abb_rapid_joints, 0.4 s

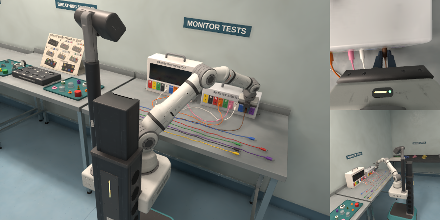R joints 36 44 67 18 50 -44, 690 -396 878, 42 -1 -91, -3 -100 0, 13. Torso joints 351. Base. Camera -748 -417 1557, 82 32 -47, 40 -91 7
MoveAbsJ [36.3,44.5,66.7,18.3,49.7,-44.0], vmax, fine, tool0;
g_MoveTo 12.7;
Set_torso [350.7];
Set_base [0.0,0.0,0.0];

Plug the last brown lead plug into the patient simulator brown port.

MoveAbsJ [36.3,44.3,66.8,18.3,49.8,-44.1], vmax, fine, tool0;
g_MoveTo 26.1;
Set_base [0.2,0.0,0.0];
